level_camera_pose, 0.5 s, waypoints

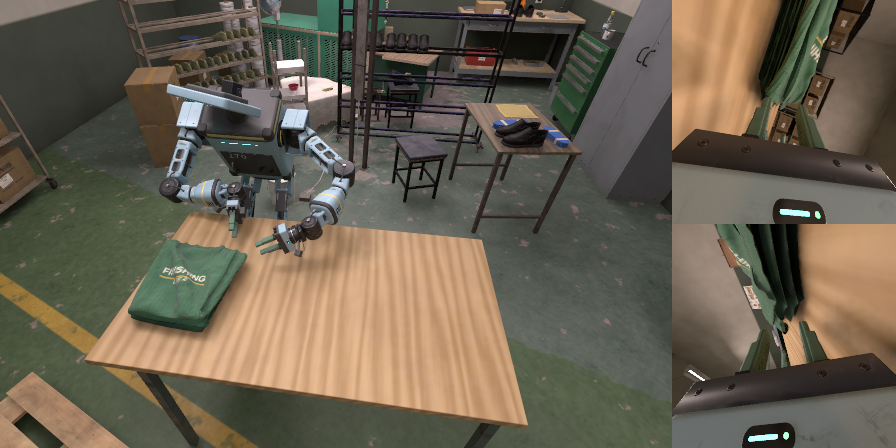R -415 978 1092, 7 25 -96, -1 97 25, 41. L -277 954 972, -93 29 -23, -28 -96 -8, 35. Base. Camera 1045, 1 65 76, 100 -1 0
R396744523507525404499597525041 L431738493407529477472404492035 B500500500

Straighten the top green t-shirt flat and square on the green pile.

R400745520504527404501596527037 L430739492407530478471405492035
